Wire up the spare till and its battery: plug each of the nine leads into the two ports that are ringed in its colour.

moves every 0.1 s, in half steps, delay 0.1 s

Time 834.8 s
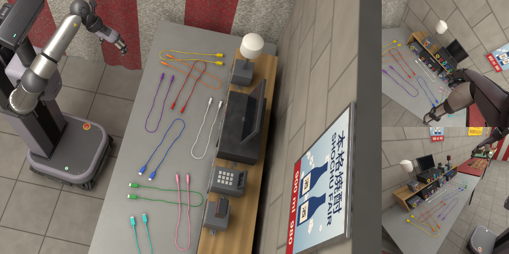C565 R450823481500600500595500469081t513490603i518589604m503590605r489590602e387812433

hold
R498494501
R498480501e500482500
R498460501e500464503
R500442503e501448504
R501434502e499442506
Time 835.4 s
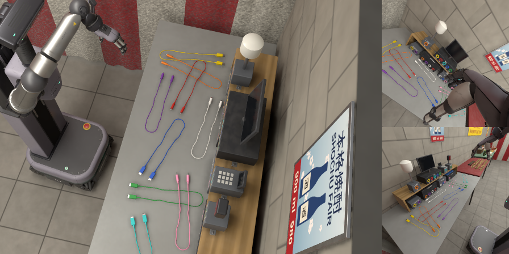C565 R450820481500600500595500469081t513490603i518589604m503590605r489590602e387808433

R501436502e500440503
R500438500e500440500
R500450500e501442494
R498466501e501456492
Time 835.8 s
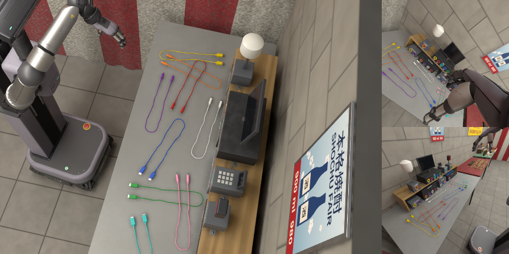C565 R450811481500600500595500469081t513490603i518589604m503590605r489590602e387801434

hold
hold
hold
R501498502
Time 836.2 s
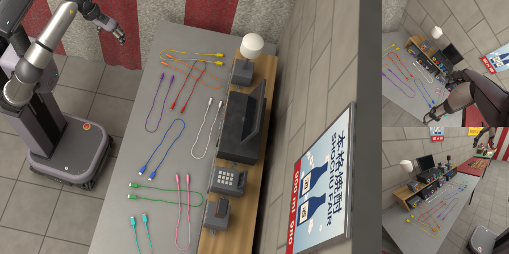C565 R450807481500600500595500469081t513490603i518589604m503590605r489590602e387795433

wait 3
R500500500
R504508495499496506500
R507520485498488511500e499502488
R514536475497480520500e500502480
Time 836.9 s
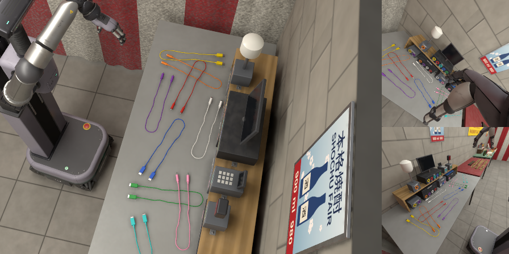C565 R450807481499600500595501470081t513490603i518589604m503590605r489590602e388796432

R519552461497474527500e500504473
R523568451502466533500e503508463
R524584438508458539500e503512453
R526596427516452543500e503516446
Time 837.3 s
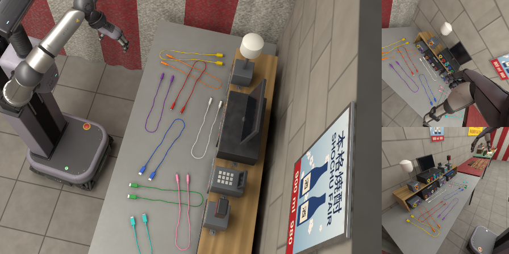C565 R452814476487599498597512481081t513490603i518589604m503590605r489590602e388796429

R526604417525450541500e501520440
R524612408537450537500e501522433
R524618401550452531500e497528428
R523622392560458521500e493532423
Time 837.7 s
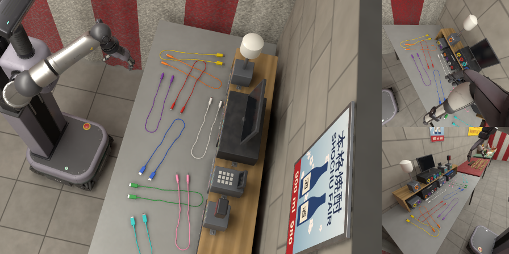C565 R455830464465594503593534509081t513490603i518589604m503590605r489590602e388799420

R524624384568468508500e491536420
R525626375571482493500e486540419
R526630362570498481500e483544419
R522636350563514471500e477548420
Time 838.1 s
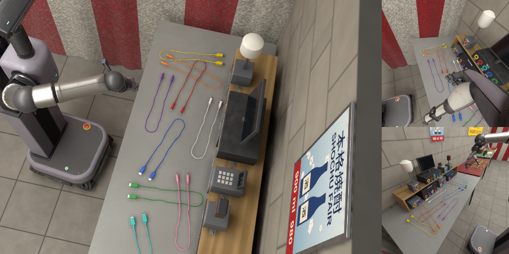C565 R459851445456585530586530542081t513490603i518589604m503590605r489590602e386806405

R517644337553530464500e473550423
R504652326537546463500e470550428
R487662319522556466500e466550433
R466668317507564472500e464548440
